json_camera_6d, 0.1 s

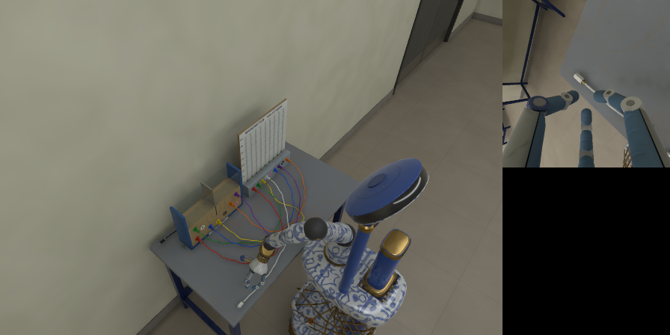R -6 581 1774, -39 89 24, 57 3 82, 27, tips 0 -21 146, 18 11 147, -18 11 146. Base. Camera 1768, -3 -69 -72
{"arm": {"position": [-0.006, 0.581, 1.774], "rotation": [-0.724, -0.458, 0.515, 0.565, 0.032, 0.824], "gripper": 0.027, "thumb": [0.000, -0.021, 0.146], "index": [0.018, 0.011, 0.147], "middle": [-0.018, 0.011, 0.146]}, "base": [0.000, 0.000, 0.000]}

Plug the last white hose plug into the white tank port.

{"arm": {"position": [-0.014, 0.609, 1.770], "rotation": [-0.726, -0.475, 0.497, 0.539, 0.056, 0.841], "gripper": 0.027, "thumb": [0.000, -0.020, 0.146], "index": [0.018, 0.011, 0.147], "middle": [-0.018, 0.011, 0.146]}, "base": [0.000, 0.000, 0.000]}
